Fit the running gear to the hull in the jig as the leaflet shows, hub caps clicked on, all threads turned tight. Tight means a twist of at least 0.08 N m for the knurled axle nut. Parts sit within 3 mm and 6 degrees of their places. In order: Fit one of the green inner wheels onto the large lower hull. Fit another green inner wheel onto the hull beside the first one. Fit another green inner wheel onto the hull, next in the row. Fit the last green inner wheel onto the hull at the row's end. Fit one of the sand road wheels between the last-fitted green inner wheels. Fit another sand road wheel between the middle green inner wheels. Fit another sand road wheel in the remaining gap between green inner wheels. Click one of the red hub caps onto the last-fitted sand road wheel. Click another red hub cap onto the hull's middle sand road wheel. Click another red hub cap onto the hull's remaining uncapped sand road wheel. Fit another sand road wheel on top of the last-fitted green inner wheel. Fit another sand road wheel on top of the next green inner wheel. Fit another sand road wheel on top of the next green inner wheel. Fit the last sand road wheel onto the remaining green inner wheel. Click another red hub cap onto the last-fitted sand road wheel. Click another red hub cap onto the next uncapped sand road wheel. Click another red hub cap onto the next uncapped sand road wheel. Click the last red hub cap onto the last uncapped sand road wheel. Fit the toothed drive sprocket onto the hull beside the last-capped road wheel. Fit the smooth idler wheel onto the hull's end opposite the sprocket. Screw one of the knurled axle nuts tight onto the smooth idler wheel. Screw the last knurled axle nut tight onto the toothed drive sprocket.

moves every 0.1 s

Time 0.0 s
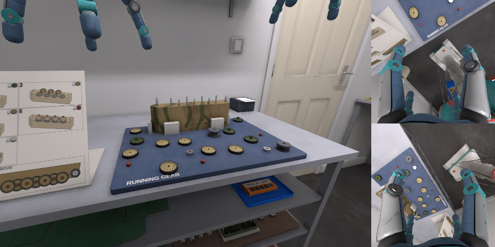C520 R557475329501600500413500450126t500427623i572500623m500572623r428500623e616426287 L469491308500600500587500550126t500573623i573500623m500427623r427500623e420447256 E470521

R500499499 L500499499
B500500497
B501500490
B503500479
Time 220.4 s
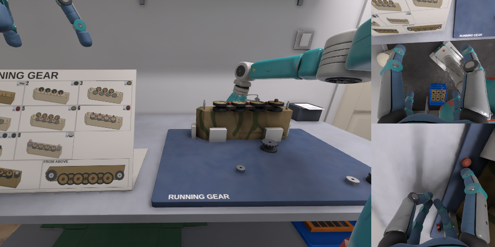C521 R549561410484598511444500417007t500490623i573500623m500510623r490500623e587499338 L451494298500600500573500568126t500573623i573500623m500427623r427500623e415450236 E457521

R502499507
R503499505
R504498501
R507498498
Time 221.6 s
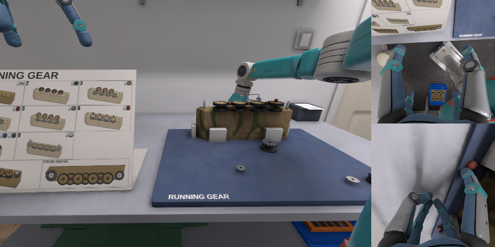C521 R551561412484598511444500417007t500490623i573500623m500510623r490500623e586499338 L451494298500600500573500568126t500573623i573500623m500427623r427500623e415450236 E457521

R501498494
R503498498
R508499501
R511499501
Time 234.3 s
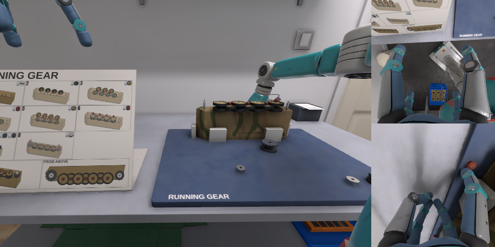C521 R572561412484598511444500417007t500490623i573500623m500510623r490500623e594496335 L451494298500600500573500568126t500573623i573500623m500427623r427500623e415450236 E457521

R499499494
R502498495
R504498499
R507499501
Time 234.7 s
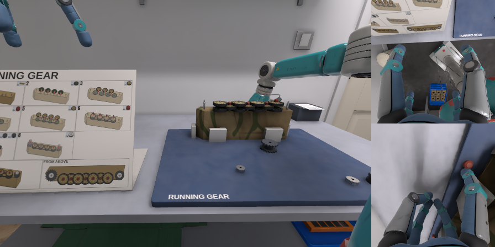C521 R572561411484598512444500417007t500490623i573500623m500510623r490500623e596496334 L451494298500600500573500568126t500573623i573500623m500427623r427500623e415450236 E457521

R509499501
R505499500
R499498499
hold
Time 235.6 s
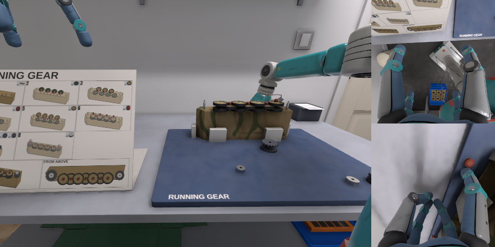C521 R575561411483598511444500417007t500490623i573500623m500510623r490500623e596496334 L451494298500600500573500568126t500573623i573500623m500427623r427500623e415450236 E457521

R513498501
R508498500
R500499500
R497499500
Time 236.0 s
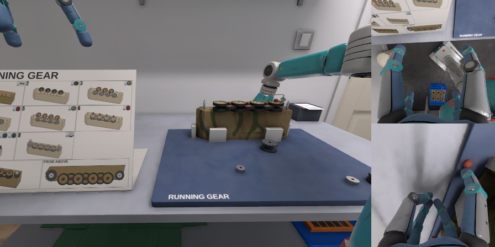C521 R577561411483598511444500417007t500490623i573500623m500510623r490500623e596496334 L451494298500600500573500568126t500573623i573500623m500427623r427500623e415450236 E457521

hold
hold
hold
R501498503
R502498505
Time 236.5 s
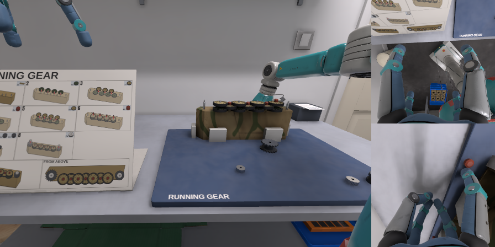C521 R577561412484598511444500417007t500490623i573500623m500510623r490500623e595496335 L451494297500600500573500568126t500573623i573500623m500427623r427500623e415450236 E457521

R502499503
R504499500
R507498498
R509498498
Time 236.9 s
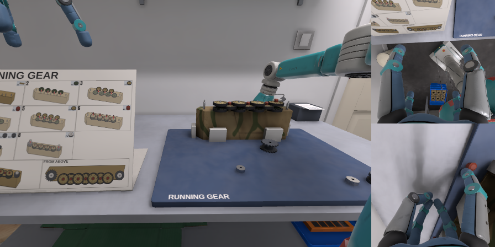C521 R578561413483598511444500417007t500490623i573500623m500510623r490500623e594496335 L451494298500600500573500568126t500573623i573500623m500427623r427500623e415450236 E457521

R504499499
R498499500
hold
hold
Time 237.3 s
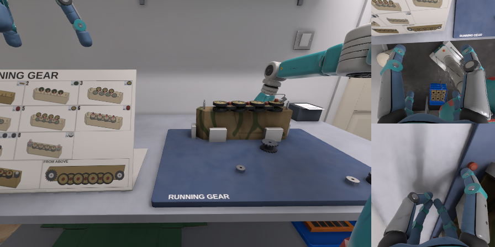C521 R579561413483598511444500417007t500490623i573500623m500510623r490500623e594496335 L451494298500600500573500568126t500573623i573500623m500427623r427500623e415450236 E457521

hold
R499499496
R498499492
R500498494
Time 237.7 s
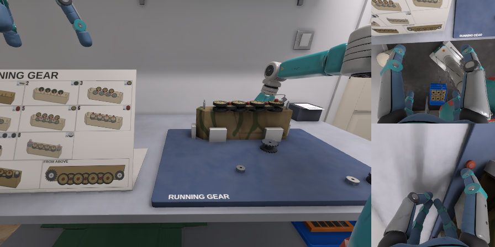C520 R580559412484598512443500418007t500490623i573500623m500510623r490500623e598494335 L451492300500600500574500567126t500573623i573500623m500427623r427500623e414448239 E457521

R503498498
R505499500
R506499500
R507499500
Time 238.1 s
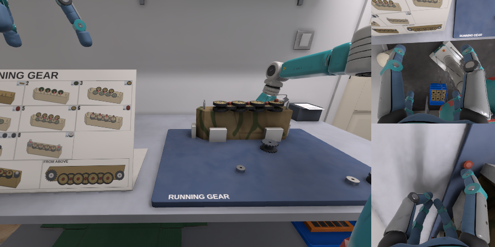C520 R582559412484598512443500418007t500490623i573500623m500510623r490500623e598494334 L451492300500600500574500567126t500573623i573500623m500427623r427500623e414448239 E457521

R507498500
R502498500
R497499499
hold
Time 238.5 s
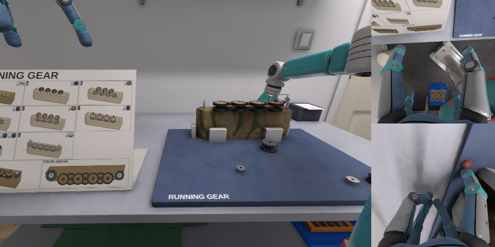C521 R581561411483598511444500417007t500490623i573500623m500510623r490500623e597495334 L451494298500600500573500568126t500573623i573500623m500427623r427500623e415450236 E457521

hold
hold
R501498503
R501498505
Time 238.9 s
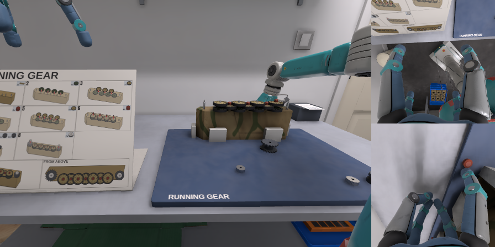C521 R581561411483598511444500417007t500490623i573500623m500510623r490500623e596496334 L451494297500600500573500568126t500573623i573500623m500427623r427500623e415450236 E457521

R501499503
R503499500
R506498499
R507498499
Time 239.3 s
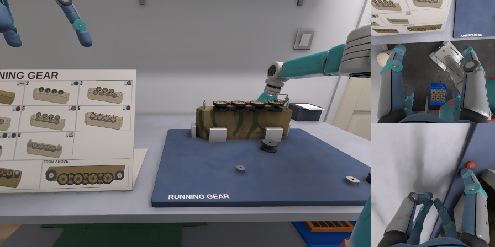C521 R582561412483598511444500417007t500490623i573500623m500510623r490500623e595496335 L451494297500600500573500568126t500573623i573500623m500427623r427500623e415450236 E457521

R507499499
R506499499
R502498499
R498498500
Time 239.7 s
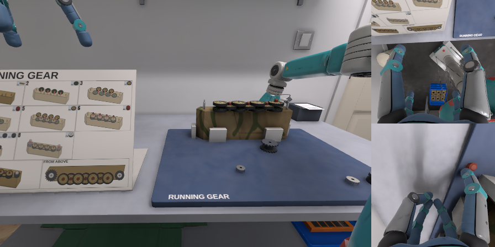C521 R584561412483598511444500417007t500490623i573500623m500510623r490500623e596496334 L451494297500600500573500568126t500573623i573500623m500427623r427500623e415450236 E457521

R497499500
hold
hold
hold
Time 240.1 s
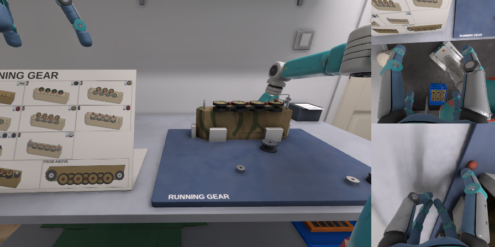C521 R583561412483598511444500417007t500490623i573500623m500510623r490500623e596496335 L451494298500600500573500568126t500573623i573500623m500427623r427500623e415450236 E457521

R500498496
R500498493
R502498495
R503499498
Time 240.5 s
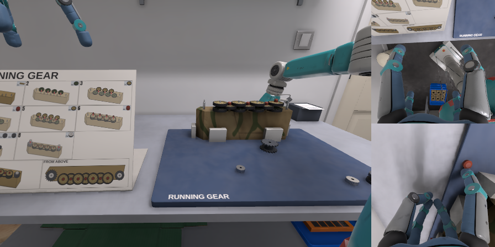C521 R583561410484598511444500417007t500490623i573500623m500510623r490500623e598495333 L451494297500600500573500568126t500573623i573500623m500427623r427500623e415450236 E457521

R505499500
R506499501
R507498501
R506499500
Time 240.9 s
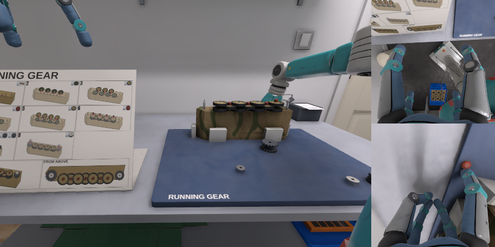C521 R586561411483598511444500417007t500490623i573500623m500510623r490500623e598495333 L451494298500600500573500568126t500573623i573500623m500427623r427500623e415450236 E457521

R502499499
R498499499
R498498499
hold
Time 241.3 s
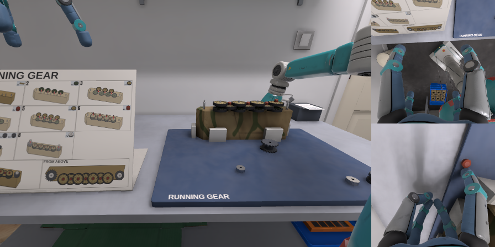C521 R585561411483598511444500417007t500490623i573500623m500510623r490500623e598495333 L451494298500600500573500568126t500573623i573500623m500427623r427500623e415450236 E457521

hold
R500499502
R499499504
R500499505
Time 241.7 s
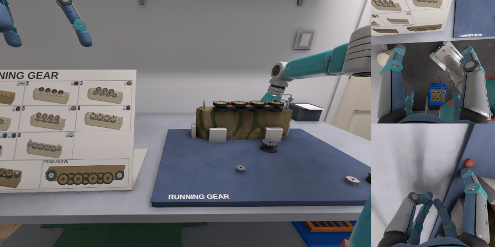C521 R585561412483598511444500417007t500490623i573500623m500510623r490500623e596496334 L451494298500600500573500568126t500573623i573500623m500427623r427500623e415450236 E457521

R502498505
R503498502
R503499499
R505499498
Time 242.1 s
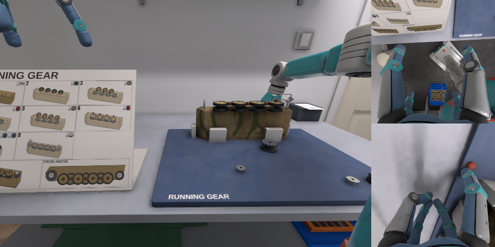C521 R586561413483598511444500417007t500490623i573500623m500510623r490500623e594496335 L451494297500600500573500568126t500573623i573500623m500427623r427500623e415450236 E457521

R507499498
R503499499
R498498500
hold
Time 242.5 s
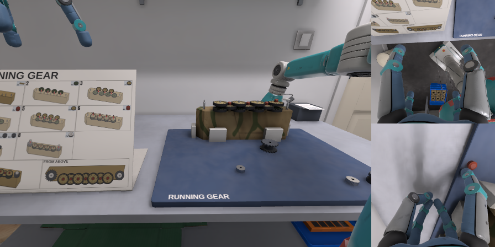C521 R587561413483598511444500417007t500490623i573500623m500510623r490500623e595496335 L451494298500600500573500568126t500573623i573500623m500427623r427500623e415450236 E457521

hold
hold
R500499497
R500499495
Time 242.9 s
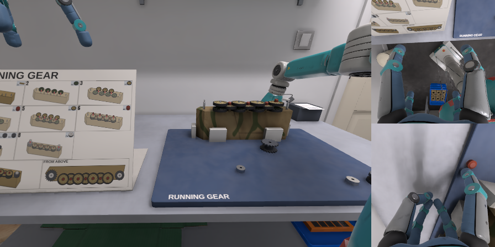C521 R586561412483598511444500417007t500490623i573500623m500510623r490500623e595496335 L451494298500600500573500568126t500573623i573500623m500427623r427500623e415450236 E457521

hold
R503498499
R505499500
R507498500
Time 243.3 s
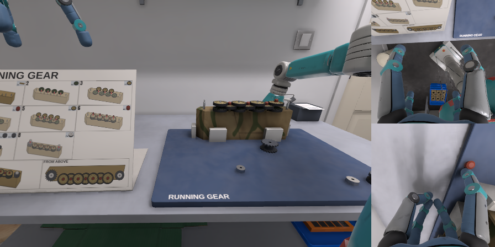C521 R588561412483598511444500417007t500490623i573500623m500510623r490500623e597495334 L451494298500600500573500568126t500573623i573500623m500427623r427500623e415450236 E457521

R504497499
R500494499
R498487499
R498482500e504495499
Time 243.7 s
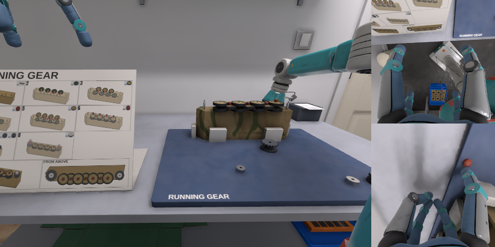C520 R590555412484598512443500418007t500490623i573500623m500510623r490500623e599492334 L451492300500600500574500567126t500573623i573500623m500427623r427500623e414448239 E457521

R499487500
R500495499
hold
R501499499
Rt500496499m500504500r496500500
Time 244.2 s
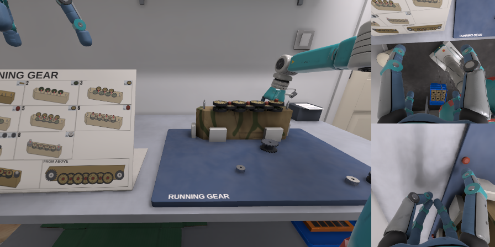C521 R588555412483598511444500417007t500490623i573500623m500510623r490500623e598493334 L451494298500600500573500568126t500573623i573500623m500427623r427500623e415450236 E457521

Ri491500503
Rt500495499
Rt500493501i491500503m500504500r496500500
Rt500494501i491500502
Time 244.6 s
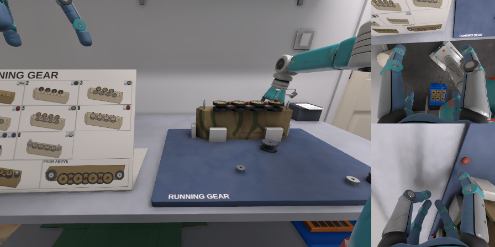C521 R588555412483598511444500417017t500484623i565500625m500514623r486500623e598493334 L451494298500600500573500568126t500573623i573500623m500427623r427500623e415450236 E457521

Ri491500502m500504500r496500500
Ri491500502m500504500r495500500
Ri491500501m500504500
Ri491500501
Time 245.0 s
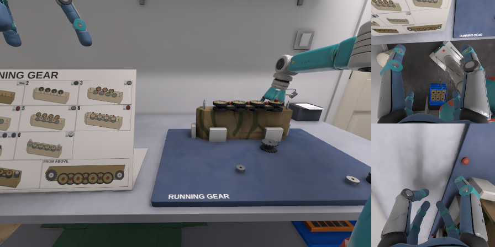C521 R588555412483598511444500417024t500480623i556500627m500518623r482500623e598493334 L451494298500600500573500568126t500573623i573500623m500427623r427500623e415450236 E457521

Ri491500501
Ri491500500
Ri491500500
Ri491500500
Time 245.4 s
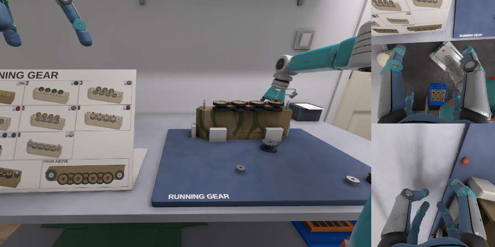C521 R588555412483598511444500417026t500480623i544500628m500520623r480500623e598493334 L451494298500600500573500568126t500573623i573500623m500427623r427500623e415450236 E457521

R501497499t500501500i510500498m500499500
R503489498499497498500i512500495r501500500
R507479496499494497500i509500495
R511467494499492496500i501500497
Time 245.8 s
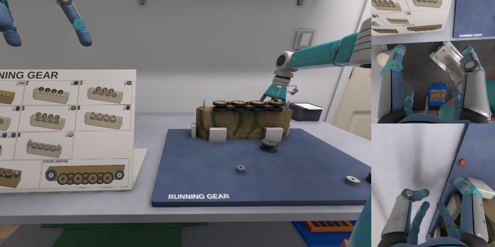C520 R591549411485598510446501416025t500481623i550500624m500519623r481500623e601489334 L451492300500600500574500567126t500573623i573500623m500427623r427500623e414448239 E457521

R517460490498490495500i492500499
R526465485498488495500i489500499
R532479482498488495500i489500500
R528507484498488495500i488500500
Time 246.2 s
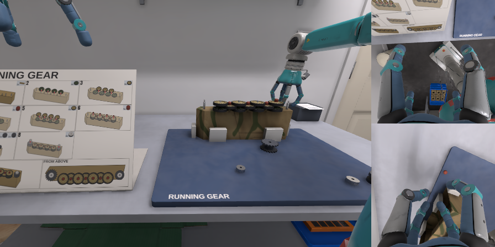C521 R600538405492600505463502407025t500481623i541500623m500519623r481500623e606481330 L451494297500600500573500568126t500573623i573500623m500427623r427500623e415450236 E457521

R520533489497488495500i488500500
R511543494497489495500i488500500
R505539497497489496500i488500500
R502528498498492497500t500501500i495500500m500499500r501500500
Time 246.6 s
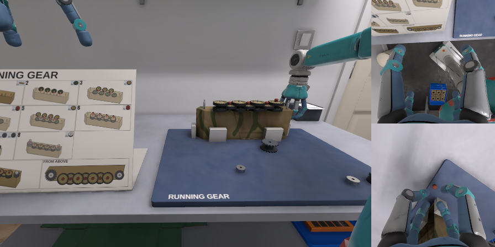C520 R608552402498600500478500402025t500481623i527500623m500519623r481500623e606486330 L451492300500600500574500567126t500573623i573500623m500427623r427500623e414448239 E457521

R501518499499495498500t500505498i496500498m500493498r507500498
R501511500t500499500i494500500m500501500r500500501
R500506500t500498500
Rm500503501
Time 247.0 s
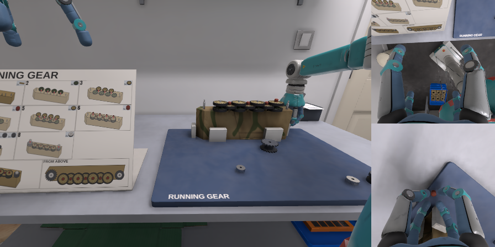C521 R606560402500600499484499401023t500482623i521500623m500518623r483500623e602492331 L451494298500600500573500568126t500573623i573500623m500427623r427500623e415450236 E457521

Ri498500500r498500500
hold
hold
R501500499
R501502499
